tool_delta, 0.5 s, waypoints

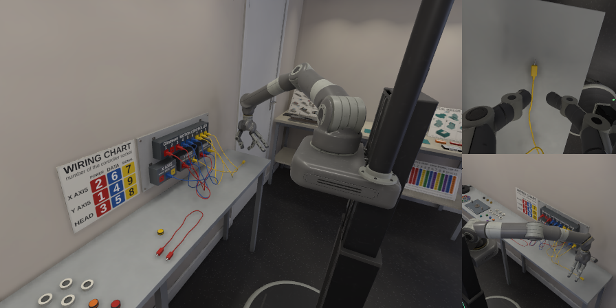R 127 577 1416, 3 100 1, 92 -2 -38, 21, tips 0 -24 176, 30 125 157, 0 21 178, -30 122 159. Base. Camera 1523, 2 41 91, 100 -6 0

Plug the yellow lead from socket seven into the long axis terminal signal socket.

R511489572502498503499t500500500i500500500m500500500r500504497 B500500500
